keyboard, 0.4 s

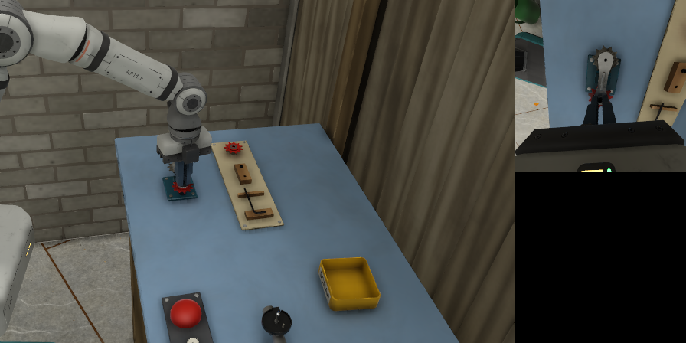R -78 849 1037, 0 100 0, 88 0 47, 7. Camera 910, 7 61 79, 99 -11 0

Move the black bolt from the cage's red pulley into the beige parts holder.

> w1 q51 x7
